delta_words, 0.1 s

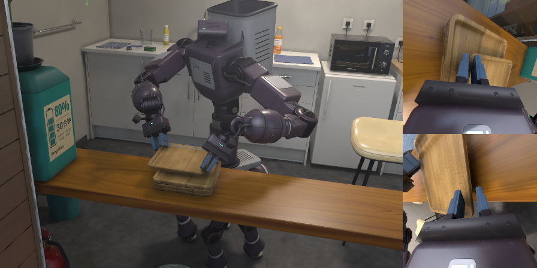R -133 608 1356, 27 70 -66, -84 51 18, 26. L 37 604 1182, -52 71 -48, -85 -49 18, 10. Camera 1574, 1 38 93, 100 -4 0

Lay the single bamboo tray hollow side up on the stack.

R left 1 up 4 away 2 L right 0 tipaway 0 close 10
